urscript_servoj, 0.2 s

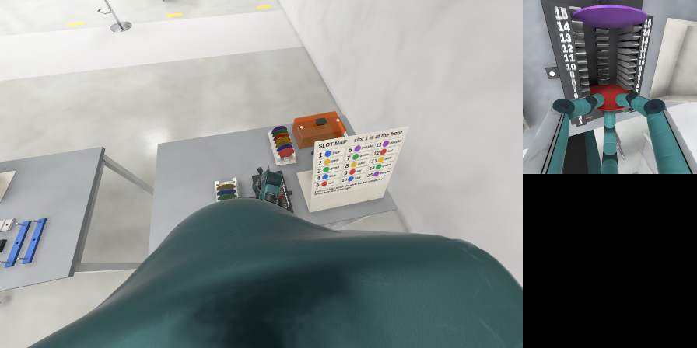R joints 26 -3 103 20 -89 98, 359 -148 909, -7 -34 -94, -56 -77 31, 22, tips 0 -19 153, 17 10 152, -16 9 152. Torso joints 845. Base. Camera 91 -17 1720, 44 -13 -89, -28 -96 0
servoj([0.4555, -0.0440, 1.7898, 0.3544, -1.5606, 1.7027])
rq_move(218)
set_thumb([0.000, -0.019, 0.153])
set_index([0.017, 0.010, 0.152])
set_middle([-0.016, 0.009, 0.152])
set_torso([0.845])
set_base([0.000, 0.000, 0.0000])

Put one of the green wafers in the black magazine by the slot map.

servoj([0.4504, -0.0423, 1.8448, 0.3537, -1.6119, 1.7270])
rq_move(219)
set_thumb([0.000, -0.018, 0.152])
set_index([0.017, 0.009, 0.152])
set_middle([-0.017, 0.009, 0.152])
